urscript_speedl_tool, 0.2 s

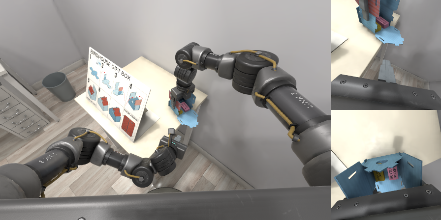R 84 634 482, 0 100 0, 84 0 54, 90. L 63 666 292, 34 63 70, 90 0 -44, 0. Base. Camera 692, 0 83 56, 100 0 0

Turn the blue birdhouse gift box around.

speedl(in_tool([-0.002, 0.001, 0.007, 0.00, 0.00, 1.04]), a=5) # right
rq_move(50) # right
speedl(in_tool([0.000, 0.000, 0.000, 0.00, 0.00, 0.00]), a=5) # left
rq_move(254) # left
set_base([0.000, 0.000, 0.00])
